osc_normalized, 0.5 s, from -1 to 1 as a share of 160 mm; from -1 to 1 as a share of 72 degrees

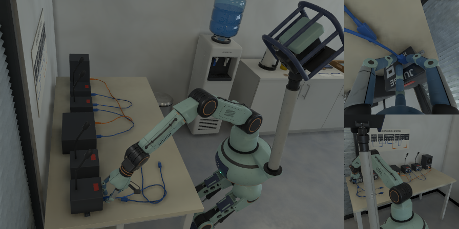R 682 165 803, 44 -4 -90, 86 32 40, 21, tips 0 -21 147, 17 10 147, -15 2 144. Base. Camera 832 1036 1821, -34 -77 -54, -94 31 14

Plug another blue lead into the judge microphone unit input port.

[-0.077, -0.002, -0.026, 0.003, 0.029, 0.029, 0.59, 0.000, 0.008, -0.001, -0.002, -0.007, -0.004, -0.013, 0.031, 0.004, 0.000, 0.000, 0.000]
